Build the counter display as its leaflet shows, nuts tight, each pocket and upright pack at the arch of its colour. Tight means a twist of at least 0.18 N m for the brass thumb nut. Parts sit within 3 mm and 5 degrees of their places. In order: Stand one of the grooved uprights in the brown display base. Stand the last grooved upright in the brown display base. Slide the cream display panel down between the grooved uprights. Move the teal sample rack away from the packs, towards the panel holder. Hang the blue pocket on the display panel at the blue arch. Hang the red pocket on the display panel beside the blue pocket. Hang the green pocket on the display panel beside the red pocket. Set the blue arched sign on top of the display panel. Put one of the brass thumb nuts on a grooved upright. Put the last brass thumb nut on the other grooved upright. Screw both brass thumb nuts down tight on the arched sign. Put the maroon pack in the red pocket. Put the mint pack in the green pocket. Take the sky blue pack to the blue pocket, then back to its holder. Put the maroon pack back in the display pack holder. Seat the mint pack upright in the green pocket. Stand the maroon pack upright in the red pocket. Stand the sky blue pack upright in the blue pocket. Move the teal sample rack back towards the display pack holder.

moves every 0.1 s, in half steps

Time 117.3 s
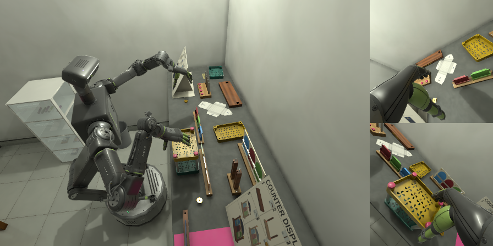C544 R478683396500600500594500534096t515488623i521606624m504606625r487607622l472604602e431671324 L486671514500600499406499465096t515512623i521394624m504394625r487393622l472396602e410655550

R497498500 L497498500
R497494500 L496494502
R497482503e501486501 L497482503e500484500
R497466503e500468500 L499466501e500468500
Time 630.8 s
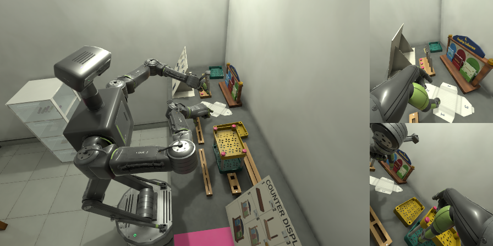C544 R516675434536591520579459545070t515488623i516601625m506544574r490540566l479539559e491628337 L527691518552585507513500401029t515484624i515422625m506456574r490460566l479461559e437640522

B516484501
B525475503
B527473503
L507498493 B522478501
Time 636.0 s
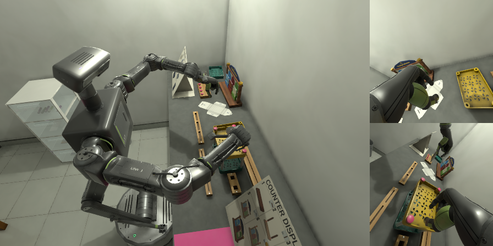C544 R545684391504600505507495600014t515526625i515567626m506544574r490540566l479539559e487633316 L533674484514599493412509453014t515474624i516433625m506457574r490460566l478461560e440631519

R518514473494482503500 L505488463509534511500
R515516473494484503500 L505488463509534511500
R514512477494486503500 L508488463507534510500
R508508483496490502500 L508488463506534508500e525484482
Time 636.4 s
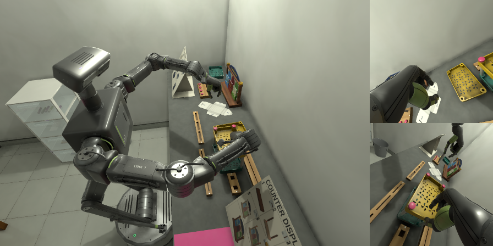C544 R549687386501600501495499600014t515526625i515567626m506544574r490540566l479539559e489636323 L535672477504600497402503478014t515474624i516433625m506457574r490460566l478461560e445629516

R504504490497494500500 L505492463507534507500e519486485
R501500493 L503496465504536504500
L505500466501536501500
L505500469500536500500
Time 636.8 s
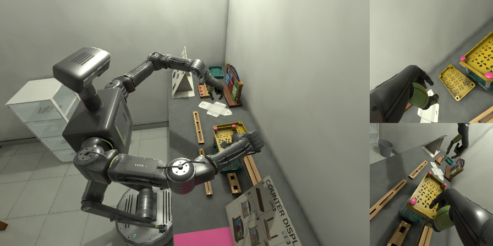C544 R550688384500600500492500600014t515526625i515567626m506544574r490540566l479539559e489636325 L536672469500600500400500505014t515474624i516433625m506457574r490460566l478461560e448628514

L505502469500536500500
R496498499 L505502466500536500500
L505502466500536500500
L503502467500538500500
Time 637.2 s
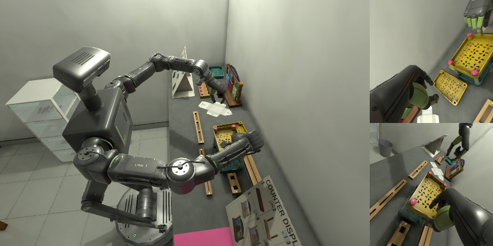C544 R549688385501600500492500600014t515526625i515567626m506544574r490540566l479539559e489636325 L538673463500600500405500532014t515474624i516433625m506457574r490460566l478461560e451630512

L503502467500538500500
L505502469500536500500
L505502469500536500500
L503502467500536500500e524508478
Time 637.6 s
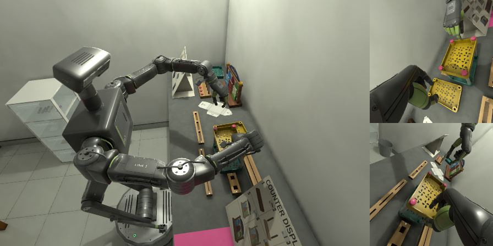C544 R550688384501600500492500600014t515526625i515567626m506544574r490540566l479539559e489636324 L539674456500600500418500557014t515474624i516433625m506457574r490460566l478461560e455632508

L505502466500538500500e529508472
L505506466500536500500e528510471
L503514467500536500500e530512468
L505518469500536497500
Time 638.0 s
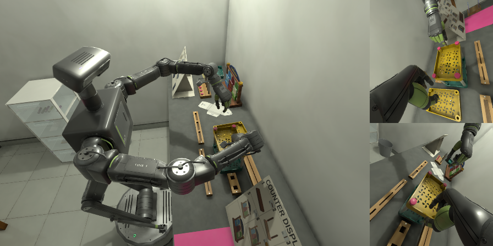C544 R550688384500600500492500600014t515526625i515567626m506544574r490540566l479539559e489636324 L541676449499600500437500577014t515474624i516433625m506457574r490460566l478461560e461634503

L505520469499538499500
L503524467500538500500
L503526467500536500500
L503526467500536500500
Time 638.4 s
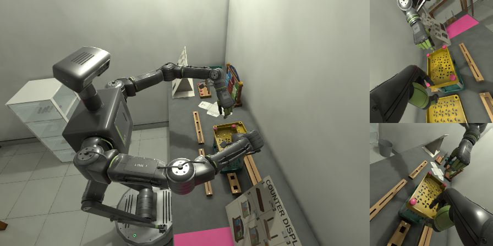C544 R550688384501600500492500600014t515526625i515567626m506544574r490540566l479539559e489636324 L543682442500600499461500592014t515474624i516433625m506457574r490460566l478461560e467638495

L503524470501536499500
L503522470501534499500
L504520473500530500500
L502514480500522500500
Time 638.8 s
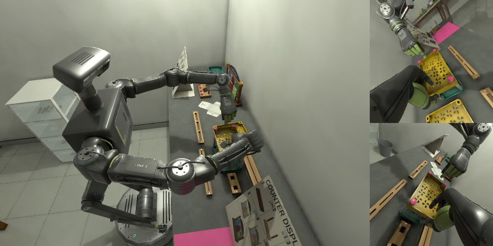C544 R550688384501600500492500600014t515526625i515567626m506544574r490540566l479539559e489636324 L544687436500600500485500599014t515474624i516433625m506457574r490460566l478461560e473641484

L500508489500514500500
hold
hold
hold
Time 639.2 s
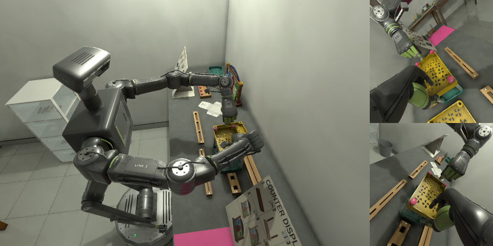C544 R550688384501600500492500600014t515526625i515567626m506544574r490540566l479539559e489636324 L544689435499600500491500600014t515474624i516433625m506457574r490460566l478461560e475642481

hold
hold
R496498502 L497498503
hold
L496498502
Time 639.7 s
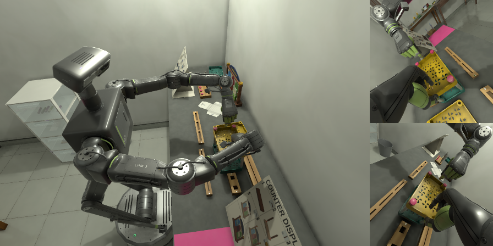C544 R549688385500600500492500600014t515526625i515567626m506544574r490540566l479539559e489636324 L544689435500600500491500600014t515474624i516433625m506457574r490460566l478461560e475642481

hold
hold
R496508499500496500500 L493508502501498499500
R496520499 L492518503501496499500
R494526500499496501500 L493528504500494500500
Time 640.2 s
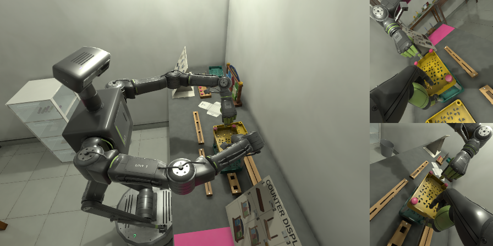C544 R549690384500600500490500600014t515526625i515567626m506544574r490540566l479539559e489637325 L544691435500600500490500599014t515474624i516433625m506457574r490460566l478461560e474643483

R496528502499496501500 L494530503
R496528502 L494528500e500508497
R496524499 L496522499
R497518497 L497516500
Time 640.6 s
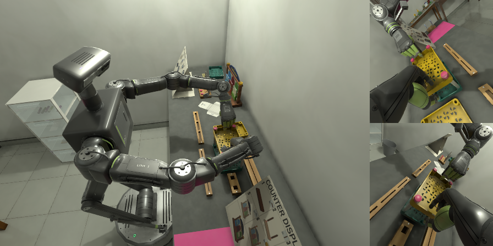C544 R549697385499600499489501599014t515526625i515567626m506544574r490540566l479539559e489641327 L543697436500600500488500599014t515474624i516433625m506457574r490460566l478461560e473645484

R497510497 L496512499
L496506499
R496500502
Re500494508
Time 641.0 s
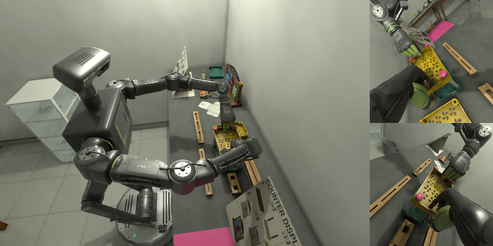C544 R549698385500600499489501599014t515526625i515567626m506544574r490540566l479539559e489642327 L543699436500600500488500599014t515474624i516433625m506457574r490460566l478461560e473646483

Rt500506500i500494500 Lt500496500i500503500
hold
Rt500506500i500494500
Rt500505500i501493500 Lt500497500i500503500
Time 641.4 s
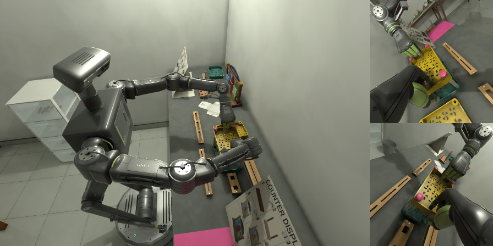C544 R549698385500600499489501599006t515532625i515561626m506543574r490540566l479539559e490641327 L543699436500600500488500599009t515471624i516436625m506457574r490460566l478461560e473646483

Rt500505500i501494500 Lt500497500i500503500
Rt500505500i501493500
Rt500505500i501493500 Lt500497500i500503500
Rt500505500 Lt500497500i500503500
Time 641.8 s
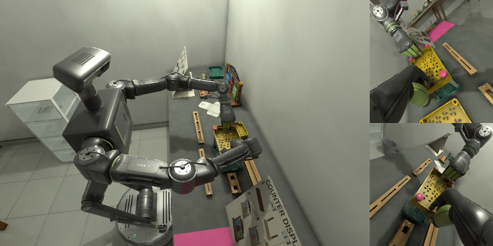C544 R549698385500600499489501599000t515537625i516555626m506543574r490540566l479539559e490641327 L543699436500600500488500599005t515468624i516439625m506457574r490460566l478461560e473646483

Rt500505500i500498499 Lt500497500i500503500
Rt500504498i500494498 Lt500497500i500504500
Rt501511496i502489496m500500498r500500498l500500499 Lt499497500
Rt502517493i503483493m501500497r500500497l500500497 Lt499497500i500504500
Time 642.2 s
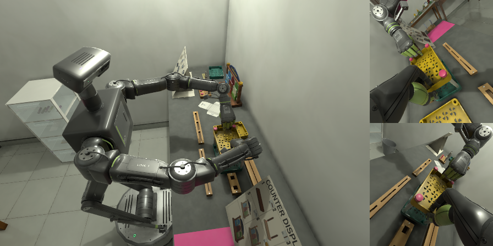C544 R549698385500600499489501599000t515538625i517551626m506544574r490540566l479539559e490641327 L543699436500600500488500599000t515464624i516442626m506457574r490460566l478461560e473646483

Rt502519492i503483493l501500497 Lt500497500i500499500
Rm500500497r500500497 Lt500496501
Rt501519493m500500497r500500497l501501497 Lt500497500
Rm500500497 Lt501498499i501507499l501500499
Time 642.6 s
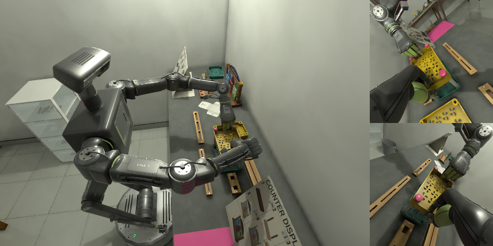C544 R549698385500600499489501599000t516537625i518549625m506544570r490540562l479539556e490641327 L543699436500600500488500599000t515460625i516440626m506457574r490460566l478461560e473646483

Ri502486494m500500497r500500497 Lt501493496i502513496m500500497r500500498l501500498
Rm500500497r500500497l500500498 Lt502488494i503519493r500500497l501500497
Lt501488495i503518493m500500497r500500497
Rm500500497r500501497l500500498 Lm500500497r500500497l501500497
